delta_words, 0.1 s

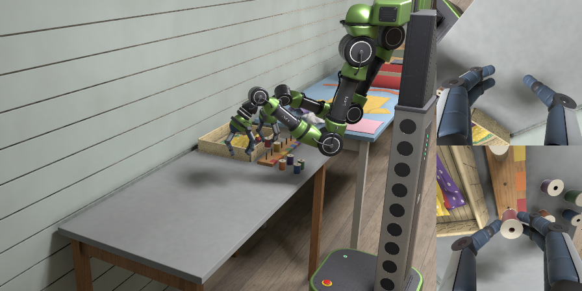R 226 780 2186, 0 100 0, 85 0 -53, 23, tips 0 -19 145, 12 20 146, -12 22 147. L 84 715 1866, 0 100 0, -96 0 -28, 45, tips 0 32 145, 12 -31 147, -12 -30 147. Base. Camera 897, 0 35 94, 100 1 0

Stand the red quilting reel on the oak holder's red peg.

R left 3 tipaway 0 close 15t500511496i500492497m500491497 L right 0 open 1t500501500i500500499m500500500
